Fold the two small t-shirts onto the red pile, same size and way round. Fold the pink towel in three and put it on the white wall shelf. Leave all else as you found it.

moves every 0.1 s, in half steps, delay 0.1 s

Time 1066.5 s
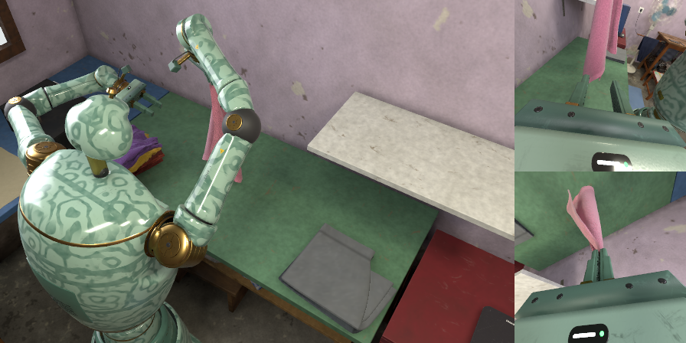C546 R466701535513593535429484568002e491677457 L414750561585529457455500411039e310733540

R500498500500484479500
R499498498500486479500
R499498498501486483500
R502498499502490487500
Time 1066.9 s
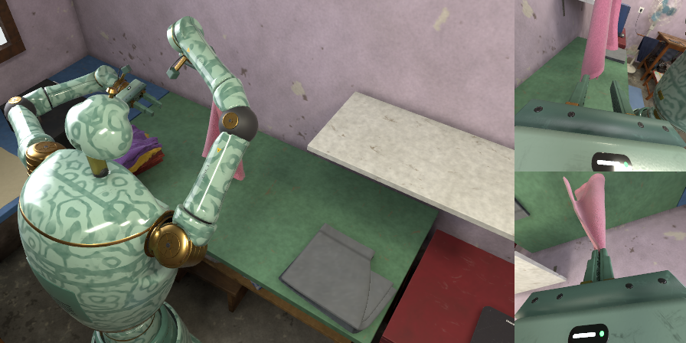C546 R466701535523590537420496559002e489675456 L414750561585529457455500411039e310733540

R502496499501494491500
R499498498501496496500
hold
hold
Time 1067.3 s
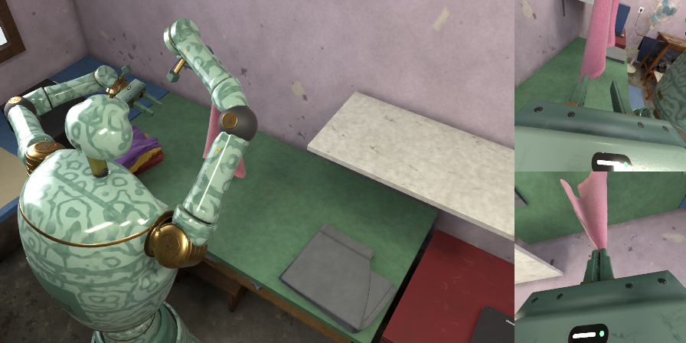C546 R466700535526588539417500556002e489675456 L414750561585529457455500411039e310733540

hold
hold
hold
hold
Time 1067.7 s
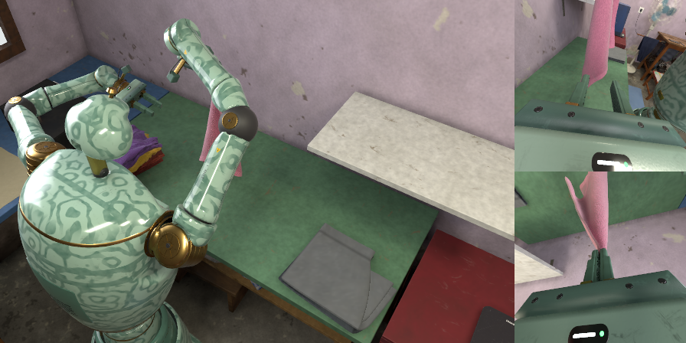C546 R466700535526588539417500556002e489675456 L414750561585529457455500411039e310733540

hold
hold
hold
hold
